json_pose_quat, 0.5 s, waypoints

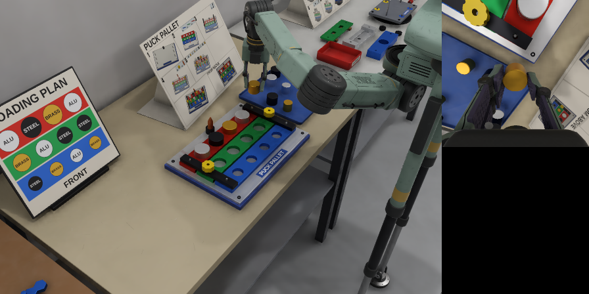R 640 135 104, 0 -1 -100, 88 48 0, 37. Base. Camera -58 1260 985, 45 -61 -66, -80 -60 1
{"arm": {"position": [0.640, 0.135, 0.104], "rotation": [0.003, 0.508, 0.861, -0.003], "gripper": 0.037}, "base": [0.000, 0.000, 0.000]}

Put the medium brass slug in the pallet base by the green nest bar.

{"arm": {"position": [0.581, 0.333, 0.105], "rotation": [-0.001, 0.470, 0.883, 0.000], "gripper": 0.027}}
